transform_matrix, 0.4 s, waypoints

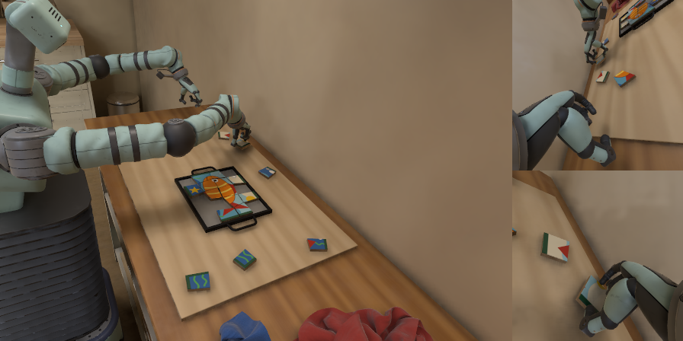R 737 -49 33, 0 0 -100, 92 39 0, 28, tips 13 12 91, 13 67 91, 5 38 53. L 653 238 75, -1 -1 -100, -62 78 0, 27, tips 13 -12 91, 13 -66 92, 6 -37 62. Base. Camera 194 -1001 627, 46 70 -54, 86 -49 10
right matrix: -0.390 0.921 -0.001 0.737 0.921 0.390 0.003 -0.049 0.003 0.000 -1.000 0.033; gripper: 0.028; thumb: 0.013 0.012 0.091; index: 0.013 0.067 0.091; middle: 0.005 0.038 0.053
left matrix: -0.782 -0.623 -0.007 0.653 -0.623 0.782 -0.008 0.238 0.010 -0.002 -1.000 0.075; gripper: 0.027; thumb: 0.013 -0.012 0.091; index: 0.013 -0.066 0.092; middle: 0.006 -0.037 0.062
base: 0.000 0.000 0.000

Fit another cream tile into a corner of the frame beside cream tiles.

right matrix: -0.719 0.695 -0.006 0.696 0.695 0.719 0.000 -0.160 0.004 -0.004 -1.000 0.061; gripper: 0.012; thumb: 0.013 0.019 0.090; index: 0.014 0.060 0.090
left matrix: -0.782 -0.623 -0.006 0.653 -0.623 0.782 -0.006 0.237 0.008 0.000 -1.000 0.076; thumb: 0.012 -0.012 0.091; index: 0.013 -0.065 0.092
